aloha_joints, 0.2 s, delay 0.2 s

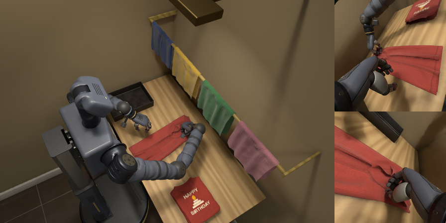R joints 49 15 -53 58 77 -66 -62, 584 -44 825, 0 0 -100, 9 100 0, 5, tips 16 39 123, 21 59 125, 4 59 124, -12 57 122, -28 58 109. L joints 19 45 -55 140 24 -75 32, 335 85 913, -1 -1 -100, -77 64 0, 33, tips 15 -23 124, 21 -71 126, 4 -71 125, -13 -72 122, -28 -74 109. Torso joints 761. Base. Camera -44 -658 2248, 36 47 -81, 83 -56 4
[0.333, 0.789, -0.953, 2.450, 0.420, -1.308, 0.566, 0.35, 0.015, -0.023, 0.124, 0.021, -0.071, 0.126, 0.004, -0.071, 0.125, -0.013, -0.072, 0.122, -0.028, -0.074, 0.109, 0.848, 0.263, -0.925, 1.012, 1.341, -1.152, -1.081, 0.05, 0.016, 0.039, 0.123, 0.021, 0.059, 0.125, 0.004, 0.059, 0.124, -0.012, 0.057, 0.122, -0.028, 0.058, 0.109, 0.761, 0.000, 0.000, 0.000]

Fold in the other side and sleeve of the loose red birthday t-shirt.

[0.333, 0.789, -0.953, 2.450, 0.420, -1.308, 0.566, 0.35, 0.015, -0.023, 0.124, 0.021, -0.071, 0.126, 0.004, -0.071, 0.125, -0.013, -0.072, 0.122, -0.028, -0.074, 0.109, 0.867, 0.168, -0.946, 0.958, 1.297, -1.123, -1.035, 0.09, 0.016, 0.036, 0.124, 0.021, 0.060, 0.125, 0.004, 0.059, 0.125, -0.012, 0.055, 0.122, -0.028, 0.058, 0.109, 0.761, 0.000, 0.000, 0.000]
